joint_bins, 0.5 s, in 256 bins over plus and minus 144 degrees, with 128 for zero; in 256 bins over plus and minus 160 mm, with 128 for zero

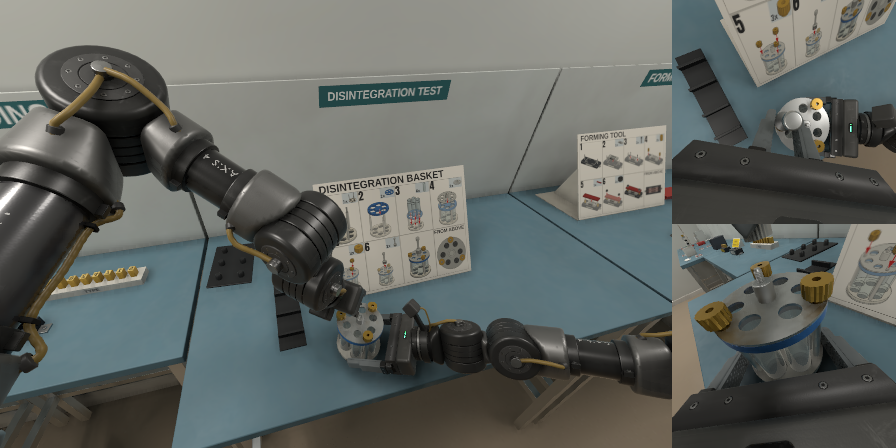R joints 64 39 -102 109 -4 -2 -120, 478 -17 16, 21 90 -39, 97 -22 0, 95. L joints 114 5 -114 125 -62 -23 7, 490 27 135, 49 -18 -85, -35 -94 0, 24. Torso joints 754. Base. Camera 137 7 585, 80 7 -59, 9 -100 0

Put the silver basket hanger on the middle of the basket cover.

128 128 128 128 128 128 128 198 128 123 129 126 127 128 131 0 127 128 128 128
